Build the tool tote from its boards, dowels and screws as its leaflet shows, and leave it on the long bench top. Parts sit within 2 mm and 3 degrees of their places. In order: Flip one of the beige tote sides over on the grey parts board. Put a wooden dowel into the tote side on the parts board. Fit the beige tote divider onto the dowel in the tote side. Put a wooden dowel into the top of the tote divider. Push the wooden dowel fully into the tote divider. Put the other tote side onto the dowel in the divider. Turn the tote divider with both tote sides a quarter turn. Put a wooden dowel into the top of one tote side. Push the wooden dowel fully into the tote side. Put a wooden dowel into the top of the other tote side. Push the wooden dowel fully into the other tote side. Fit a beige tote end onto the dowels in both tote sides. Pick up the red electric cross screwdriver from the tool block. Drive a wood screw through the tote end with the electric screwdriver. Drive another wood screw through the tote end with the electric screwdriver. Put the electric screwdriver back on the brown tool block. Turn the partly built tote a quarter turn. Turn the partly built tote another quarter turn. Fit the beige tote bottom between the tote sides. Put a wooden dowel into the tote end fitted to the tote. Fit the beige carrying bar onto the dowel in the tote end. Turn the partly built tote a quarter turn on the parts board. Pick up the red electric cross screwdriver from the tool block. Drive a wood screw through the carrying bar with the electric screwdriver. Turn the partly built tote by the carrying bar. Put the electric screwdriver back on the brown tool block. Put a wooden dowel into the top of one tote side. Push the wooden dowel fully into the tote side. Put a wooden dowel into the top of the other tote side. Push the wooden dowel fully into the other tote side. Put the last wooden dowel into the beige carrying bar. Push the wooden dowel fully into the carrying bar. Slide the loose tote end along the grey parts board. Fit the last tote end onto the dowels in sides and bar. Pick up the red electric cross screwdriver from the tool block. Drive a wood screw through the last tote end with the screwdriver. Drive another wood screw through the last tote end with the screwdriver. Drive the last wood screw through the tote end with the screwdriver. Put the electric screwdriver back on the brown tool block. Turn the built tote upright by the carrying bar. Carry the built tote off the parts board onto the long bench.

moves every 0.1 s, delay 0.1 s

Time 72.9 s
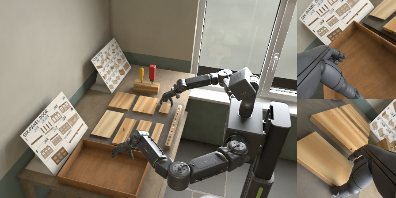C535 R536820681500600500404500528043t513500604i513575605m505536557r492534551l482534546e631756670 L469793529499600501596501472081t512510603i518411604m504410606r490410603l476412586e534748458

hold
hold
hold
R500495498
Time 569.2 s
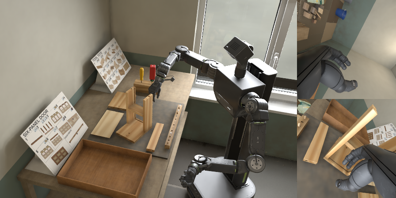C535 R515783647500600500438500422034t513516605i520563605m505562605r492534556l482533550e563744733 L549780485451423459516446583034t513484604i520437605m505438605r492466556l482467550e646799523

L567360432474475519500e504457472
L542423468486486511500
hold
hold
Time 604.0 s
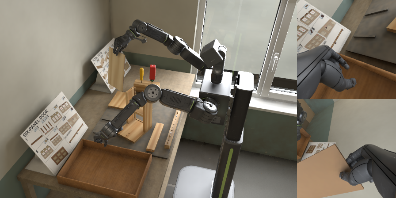C535 R457698640453588502445472422001t513533603i519547604m505547604r491536547l482535542e548704681 L438801561500600500569500427014t513479604i512442605m505463562r492467555l482467550e508725578

R504499500t505534479i497482490m499483489l500499502
R506498500501500500500t508542467i496476486m499478484l500500501
R508497499i496476485m498478484r500500499
R510496499502500500500l500501499
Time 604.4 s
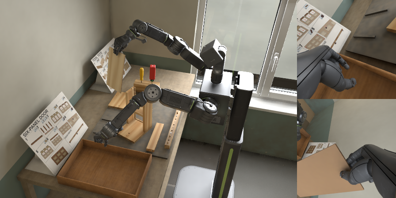C535 R457697640453588502444472422000t513536603i519546604m505546603r491536548l481534544e548704681 L438801562500600500569500427014t513479604i512442605m505463562r492467555l482467550e508725578

R512496498502501499500
R514496498503501499500i495475485
R516495497503501499500
R517494497504500499500
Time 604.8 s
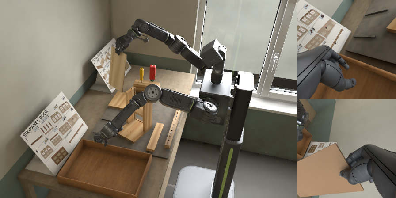C535 R460696639454588504444474421000t514536603i519546604m505546603r491536547l481535543e549703683 L438801562500600500569500427014t513479604i512442605m505463562r492467555l482467550e508725578

R518494496504500499500
R518494496504500499500
R518494496503500499500
R518494497503501499500
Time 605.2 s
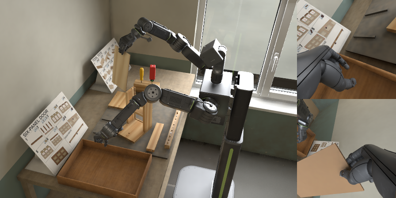C535 R466695638455589509443479420000t514536603i519546604m505545603r491536547l481535543e552700684 L438801562500600500569500427014t513479604i512442605m505463562r492467555l482467550e508725578

R517494497504501499500
R517495496504501499500
R518495496504500499500
R518495496503500499500e508492502
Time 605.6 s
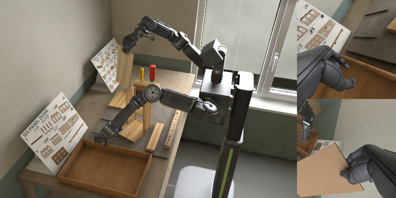C535 R471693637456589513442483420000t514536603i519546604m505545603r491536547l481535543e554698685 L438801562500600500569500427014t513479604i512442605m505463562r492467555l482467550e508725578

R518496496504500499500
R518497497504500499500
R519499496504500499500t506540468i495475484
R519499496504500499500e509492502
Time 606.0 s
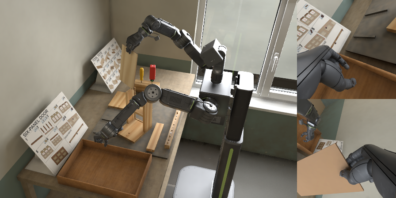C535 R476692635457589517442487420000t514536603i519546604m505545603r491536547l481535543e557695686 L438801562500600500569500427014t513479604i512442605m505463562r492467555l482467550e508725578

R519499495504501499500e511490501
R519499496504501499500e512489500
R519498495504500499500e512491500
R519498496503500499500e511491500
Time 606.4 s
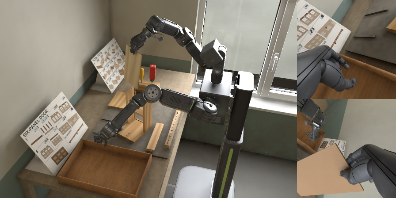C535 R482692634458588522441492419000t514536603i519546604m505545603r491536547l481535543e560692687 L438801562500600500569500427014t513479604i512442605m505463562r492467555l482467550e508725578

R518499496503500499500e511491499
R518499496504500499500e511491499
R517499496504500499500e510491498
R515499496e510492498
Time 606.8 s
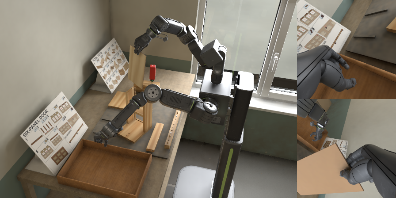C535 R488692632459588525441496419000t514536603i519546604m505545603r491536547l481535543e565688687 L438801562500600500569500427014t513479604i512442605m505463562r492467555l482467550e508725578

R513499497502501499500e509493498
R510499498502501500500e507495498
R508499499e504497498
R506499500501500500500e502499499
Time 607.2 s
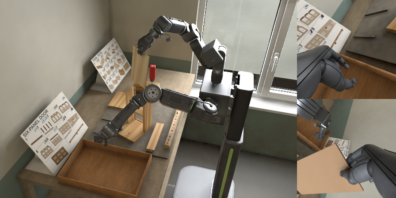C535 R492692631460587529441499420000t514536603i519546604m505545603r491536547l481535543e568685686 L438801562500600500569500427014t513479604i512442605m505463562r492467555l482467550e508725578

Rt505540469m498479486
hold
hold
R502499500500499500500
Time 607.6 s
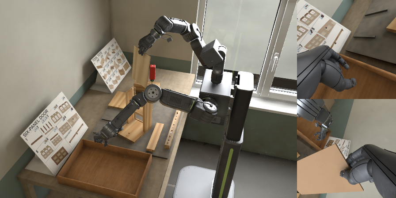C535 R493692631460587529441500420000t513536603i519546604m505545604r491536547l481535543e569685686 L438801562500600500569500427014t513479604i512442605m505463562r492467555l482467550e508725578

R502500500499499500500
R503500500498498500500
R505500500497497500500
R506500500496496500500
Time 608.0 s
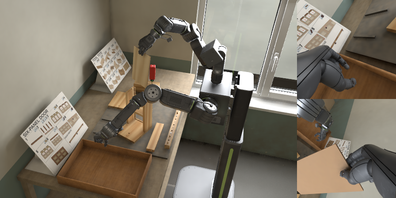C535 R493692630460587528441499419000t513536603i519546604m505545604r491536547l481535543e569685687 L438801562500600500569500427014t513479604i512442605m505463562r492467555l482467550e508725578

R506500500496495500500
R506501500495495499500
R505501499495495499500
R506501499495496499500
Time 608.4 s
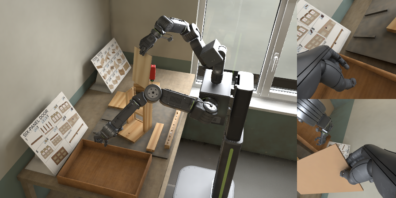C535 R495692630459588523445496416000t513536603i519546604m505545604r491536547l481535543e569686690 L438801562500600500569500427014t513479604i512442605m505463562r492467555l482467550e508725578

R506500499495496500500
R506500500495496500500
R505500500496496500500
R504500500497496499500
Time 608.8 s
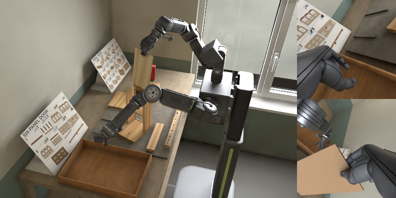C535 R496693629458590514450491414000t513536603i519546604m505545604r491536547l481535543e569688693 L438801562500600500569500427014t513479604i512442605m505463562r492467555l482467550e508725578

R503500500
hold
hold
hold
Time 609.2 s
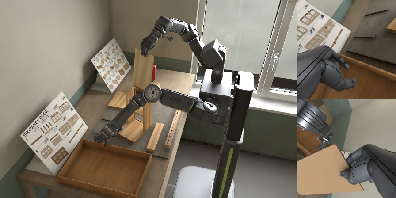C535 R497693629459590511453489412000t513536603i519546604m505545604r491536547l481535543e568689695 L438801562500600500569500427014t513479604i512442605m505463562r492467555l482467550e508725578

hold
R502500500499500501500
hold
R502501500498500501500
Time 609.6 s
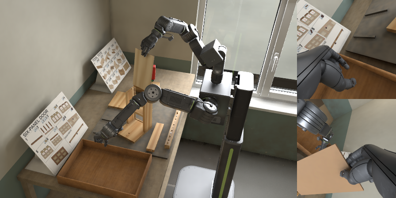C535 R497693629459590510453489412000t513536603i519546604m505545604r491536547l481535543e568689695 L438801562500600500569500427014t513479604i512442605m505463562r492467555l482467550e508725578

R501502500
R501504500498501500500
R501505500
R502505501
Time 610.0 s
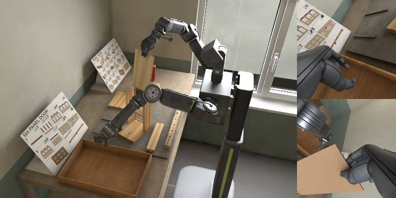C535 R497694628458590509453487413000t513536603i519546604m505545604r491536547l481535543e568690696 L438801562500600500569500427014t513479604i512442605m505463562r492467555l482467550e508725578

R502505501
R502504501t504539470m498479485
R502503500
hold
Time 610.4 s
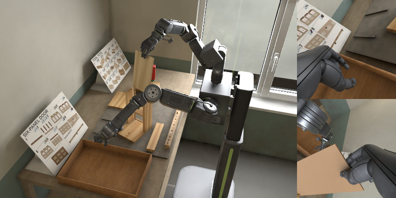C535 R497696629458590508452486413000t513536603i519546604m505545604r491536547l481535543e568691697 L438801562500600500569500427014t513479604i512442605m505463562r492467555l482467550e508725578

hold
hold
hold
hold
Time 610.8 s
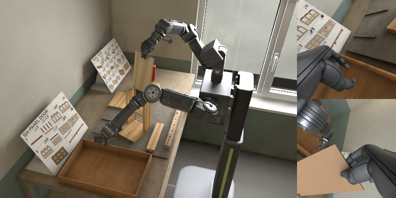C535 R497697628458590508452486413000t513536603i519546604m505545604r491536547l481535543e568691697 L438801562500600500569500427014t513479604i512442605m505463562r492467555l482467550e508725578

hold
R501499500500500501500
hold
hold
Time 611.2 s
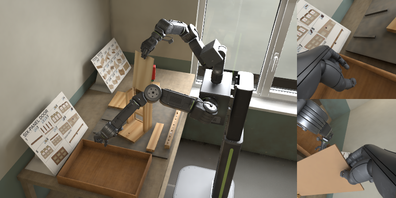C535 R497697628458590508452486413000t513536603i519546604m505545604r491536547l481535543e568691697 L438801562500600500569500427014t513479604i512442605m505463562r492467555l482467550e508725578

hold
hold
R503499500
R504499499
R505499498
